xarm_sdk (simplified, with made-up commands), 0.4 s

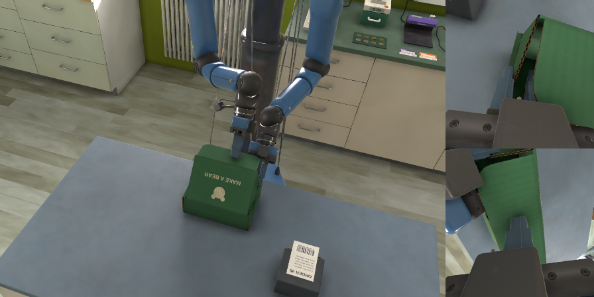R 480 67 204, 50 0 -87, 87 -1 50, 0. L 496 146 116, 83 2 -56, 7 -100 6, 20. Base. Camera 1367 273 1133, -68 -19 -71, -31 95 4
right.set_servo_cartesian([479.9, 67.4, 203.5, 150.2, -0.1, 89.6])
right.set_gripper_position(0)
left.set_servo_cartesian([496.1, 145.8, 115.7, 173.4, -55.9, 9.6])
left.set_gripper_position(185)
base.move(0.0, 0.0, 0.0)

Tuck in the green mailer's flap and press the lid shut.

right.set_servo_cartesian([480.0, 67.3, 202.8, 150.2, -0.2, 89.5])
right.set_gripper_position(3)
left.set_servo_cartesian([461.3, 153.9, 139.6, 174.9, -55.0, 6.8])
left.set_gripper_position(3)
base.move(0.1, 0.1, 0.0)
